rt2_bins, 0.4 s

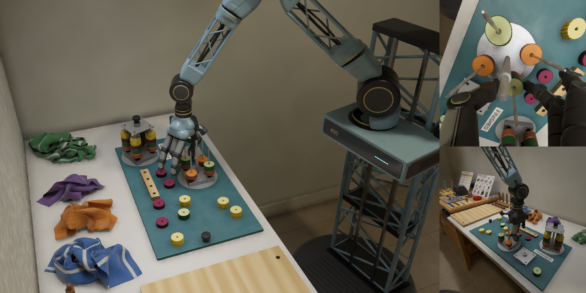R 562 -404 90, 3 5 -100, 95 29 4, 37, tips 0 -31 176, 30 95 177, 0 30 178, -30 97 176. Camera 1274 897 1104, -46 -70 -55, -83 55 0

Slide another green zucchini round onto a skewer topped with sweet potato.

0 126 125 152 126 127 112 173 128 124 128 128 149 115 128 131 128 128 144 118
